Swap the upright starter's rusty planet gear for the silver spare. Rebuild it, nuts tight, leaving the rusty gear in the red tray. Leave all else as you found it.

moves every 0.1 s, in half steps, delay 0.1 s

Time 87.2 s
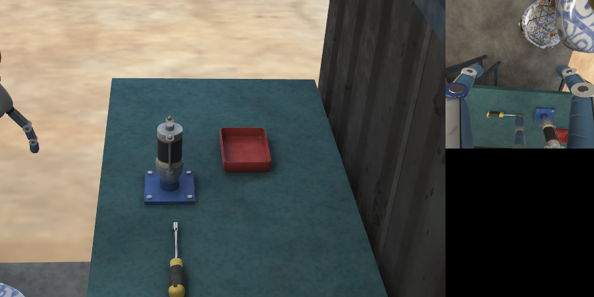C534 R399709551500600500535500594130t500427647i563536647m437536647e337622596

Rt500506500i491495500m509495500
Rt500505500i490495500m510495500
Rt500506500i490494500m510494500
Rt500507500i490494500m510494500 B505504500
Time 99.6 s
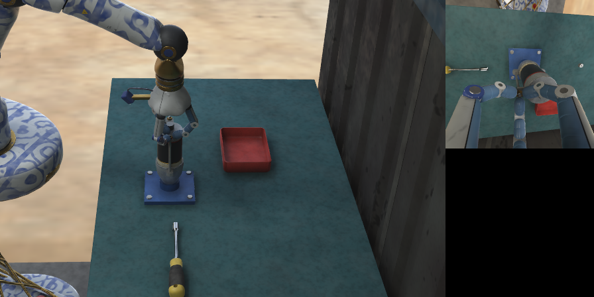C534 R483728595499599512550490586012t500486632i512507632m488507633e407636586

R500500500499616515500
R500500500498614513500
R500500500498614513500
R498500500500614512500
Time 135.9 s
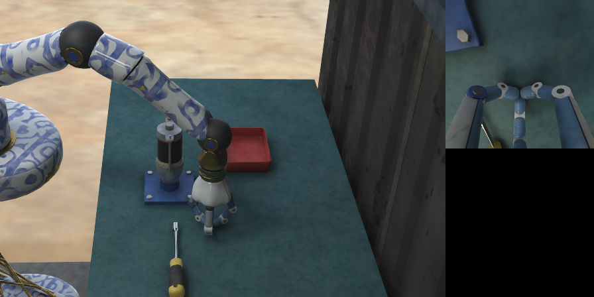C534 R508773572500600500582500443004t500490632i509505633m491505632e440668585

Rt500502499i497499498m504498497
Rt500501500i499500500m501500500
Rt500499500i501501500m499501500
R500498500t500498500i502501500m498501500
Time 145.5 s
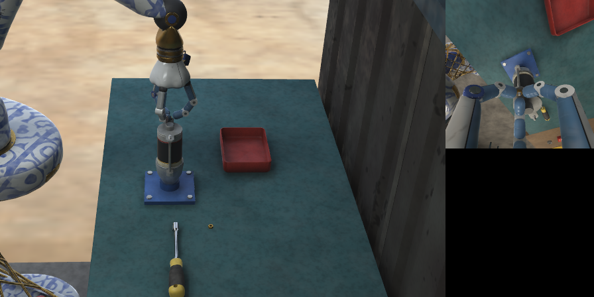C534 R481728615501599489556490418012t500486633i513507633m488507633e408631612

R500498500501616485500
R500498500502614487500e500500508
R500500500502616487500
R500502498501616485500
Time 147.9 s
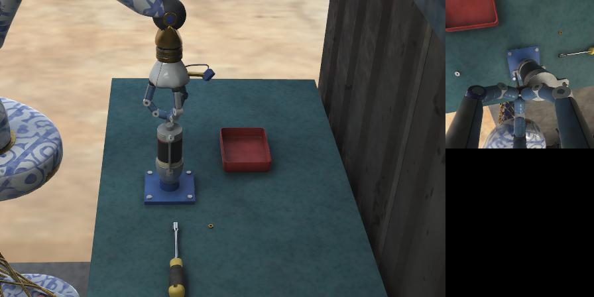C534 R481728615501599488446490417005t500489632i508506632m491505633e407631617

R500502500499382515500
R500502498499382515500t500506496i493493494m508495494
R500502498499382515500
R500502498499382515500t500507496i492493493m510494493
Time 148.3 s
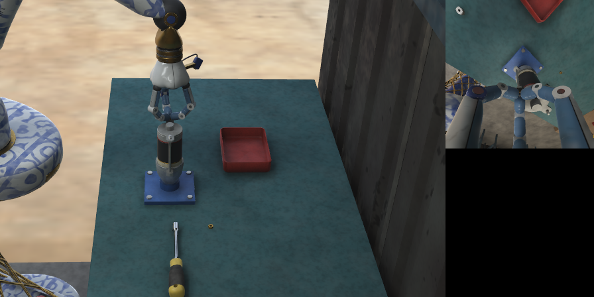C534 R481728615501599488541489409005t500489632i508506632m491505633e407631614

R500502500499384515500t500508495i492492493m510494492
R500502500499384515500
R500504498499382515500
R500504498499384515500
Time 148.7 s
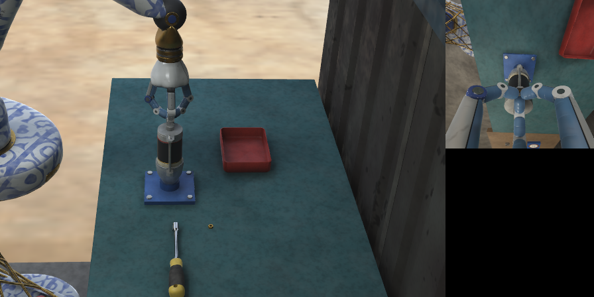C534 R482728615501599488596495473004t500489633i509506632m492505633e408631611

R500504498499384515500
R498504498499382515500
R498502498499382515500
R500502498499384515500e505506473
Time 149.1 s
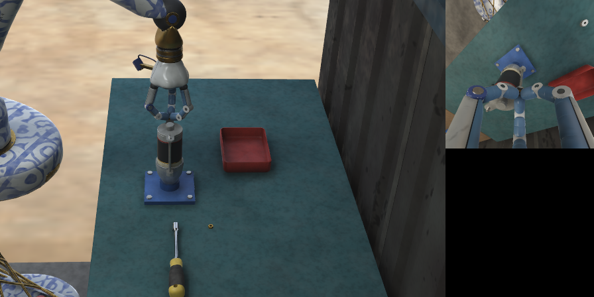C534 R482728615502599488582505557004t500489633i509506632m491505633e408631607

R500504498499384515500
R499504496499384515500
R499504496499384515500
R499504496499384515500
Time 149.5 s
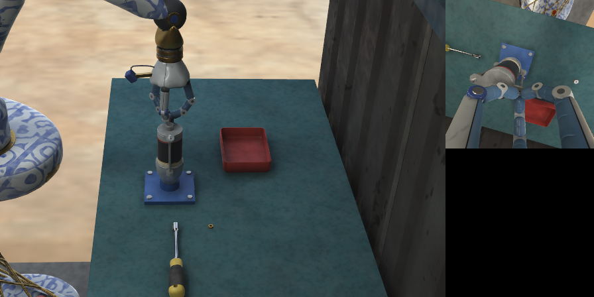C534 R482728615501599489509511599004t500489633i509505632m492505632e409632602

R499504496498382513500
R499504496498382513500
R499504496499384515500t500509494i491491492
R499504496499384515500
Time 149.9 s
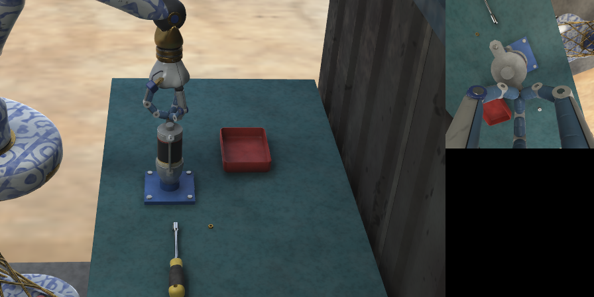C534 R481728615501599489437509577004t500490633i509505632m492505632e409633597

R499504496498384513500
R499504496498392513500
R501504496498430509500
hold
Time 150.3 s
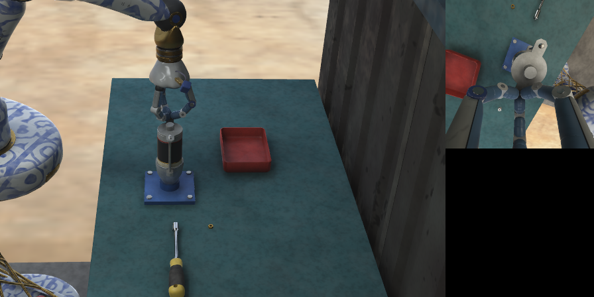C534 R481728615501599489400501497004t500490633i509505633m491505632e411636592

R499504496500496500500
hold
Rt500506496i493493494m508495495
Rt500502498i498498498m503498498
R501504496500508500500t500499500i501500500m499500500
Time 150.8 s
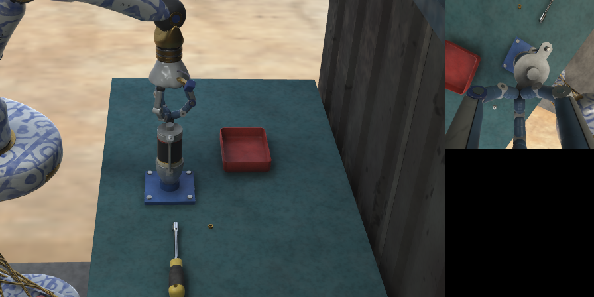C534 R481728615501599489400501492004t500490633i509505633m491505632e411636591

R501502496501546496500t500499500i501501500m499501500
R502500498500588492500t500498500i502502500m498501500
R500498500502606487500t500497500i503502500m498501500
R500498500502608487500t500497500
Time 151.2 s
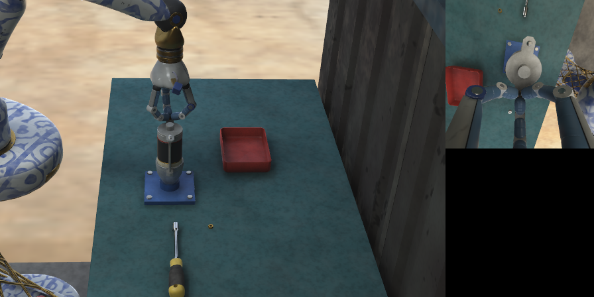C534 R481728615501599489407505535008t500488632i510506632m489506633e411635593

R500498500502610487500m498501500
R500500500500610488500
R500500500500610488500
R500500500502610487500
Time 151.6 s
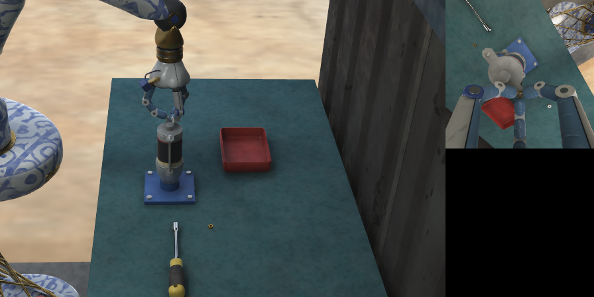C534 R481728615501599489464511593013t500486632i512507632m488507632e409633599

R500500500502608487500
R500500500502608487500
R500498500502608487500
R498498500502610487500
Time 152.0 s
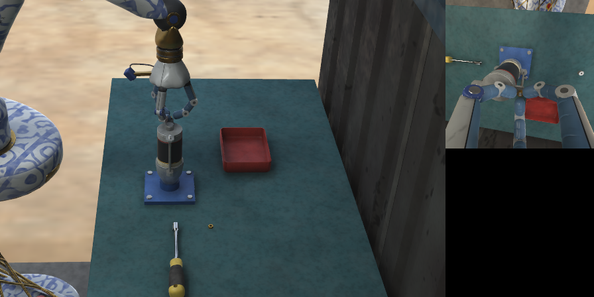C534 R482728615501599489535510593013t500486632i512507632m487507632e408632604

R500500500502610487500
R500500500502608487500
R500500500502608487500
R500500500502610487500
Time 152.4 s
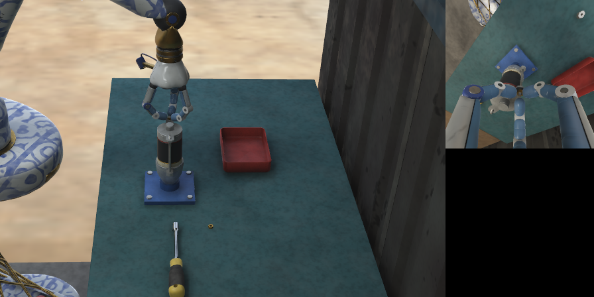C534 R481728615501599489596502528013t500486632i512507632m487507632e408631607

R500500500502610487500
R500500500502608487500
R498500500502608487500
R500500500502610487500
